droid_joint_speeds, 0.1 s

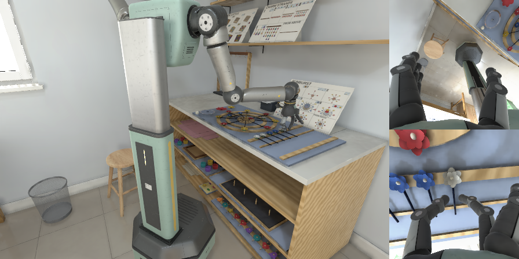R joints 11 9 52 83 -47 -91 22, 429 -557 853, 9 -5 -99, 88 -47 11, 18, tips 0 -19 145, 23 102 130, 0 17 147, -23 101 131. L joints 161 52 -139 121 -84 39 -127, 411 330 1315, 0 0 -100, 0 -100 0, 126, tips 0 76 145, 23 -74 147, 0 -74 147, -23 -74 147. Torso joints 889. Base. Camera -792 -690 1308, 78 50 -38, 53 -85 -2

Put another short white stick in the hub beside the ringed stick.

[-0.06, 0.07, -0.11, -0.12, 0.06, 0.15, 0.04, 0.87, 0.000, 0.018, 0.001, 0.000, 0.000, 0.000, 0.000, -0.029, 0.002, 0.000, 0.000, 0.000, 0.00, 0.00, 0.00, 0.00, 0.00, 0.00, 0.00, 0.00, 0.000, 0.000, 0.000, 0.000, 0.000, 0.000, 0.000, 0.000, 0.000, 0.000, 0.000, 0.000, -0.001, 0.000, 0.000, 0.00]
